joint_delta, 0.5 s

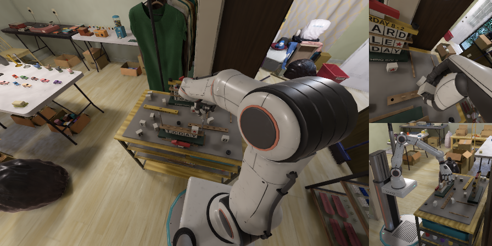R joints -32 12 113 -63 61 83, 575 182 203, 0 -1 -100, 78 -62 0, 21, tips 21 43 176, 34 85 178, 10 86 177, -15 60 80, -31 59 72. Torso joints 540. Base. Head 13 52. Camera 14 174 799, 59 13 -79, 22 -98 0

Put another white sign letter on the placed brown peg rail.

R453403598533375407485t502525492i498486495m499488495r500500500l501500500 B500500500 E499500
